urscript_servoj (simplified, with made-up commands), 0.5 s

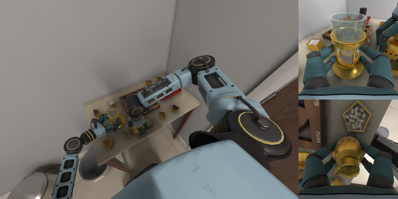R joints 86 43 -110 122 74 -72 -110, 357 -123 31, 0 0 -100, -98 -21 0, 52, tips 19 -34 130, 19 34 131, -19 35 131, -19 -35 131. L joints 4 13 -22 96 78 -50 20, 476 -26 49, 34 -90 -28, -94 -35 0, 44, tips 18 30 130, 19 -30 131, -19 -38 131, -19 37 131. Torso joints 691. Base. Head -33 50. Camera 117 -43 586, 53 -35 -77, -54 -84 0
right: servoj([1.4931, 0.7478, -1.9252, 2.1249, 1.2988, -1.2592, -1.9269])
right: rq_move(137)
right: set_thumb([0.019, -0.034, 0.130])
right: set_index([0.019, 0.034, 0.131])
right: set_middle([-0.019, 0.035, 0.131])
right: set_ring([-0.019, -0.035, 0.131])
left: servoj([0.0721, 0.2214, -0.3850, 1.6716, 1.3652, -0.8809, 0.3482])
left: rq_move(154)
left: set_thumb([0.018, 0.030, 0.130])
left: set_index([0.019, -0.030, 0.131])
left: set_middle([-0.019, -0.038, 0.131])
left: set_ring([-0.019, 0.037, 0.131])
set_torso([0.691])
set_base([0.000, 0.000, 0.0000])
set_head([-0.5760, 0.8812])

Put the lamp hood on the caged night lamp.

right: servoj([1.6132, 0.7903, -1.8142, 2.2027, 1.4679, -1.3802, -1.9430])
right: rq_move(171)
right: set_thumb([0.018, -0.007, 0.123])
right: set_index([0.019, -0.007, 0.115])
right: set_middle([-0.019, -0.006, 0.115])
right: set_ring([-0.019, 0.006, 0.116])
left: servoj([0.0676, 0.2220, -0.3800, 1.6695, 1.3775, -0.8811, 0.3350])
left: rq_move(188)
left: set_thumb([0.018, 0.007, 0.123])
left: set_index([0.019, 0.006, 0.116])
left: set_middle([-0.019, 0.006, 0.115])
left: set_ring([-0.019, -0.006, 0.115])
